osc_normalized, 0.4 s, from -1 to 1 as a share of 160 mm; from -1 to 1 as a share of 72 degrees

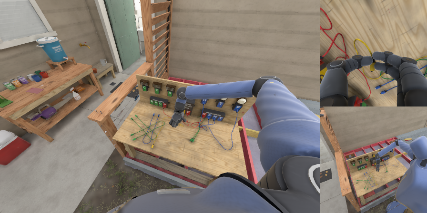R 658 -289 91, 5 -1 -100, -39 92 -3, 1, tips 0 -14 159, 15 6 158, -15 12 160. Camera 136 -25 912, 68 -15 -72, -21 -98 0

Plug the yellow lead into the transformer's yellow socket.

[0.261, -0.319, -0.001, 0.025, -0.007, -0.440, 1.00, 0.000, 0.000, 0.000, 0.000, 0.000, 0.000, 0.000, 0.000, 0.000]
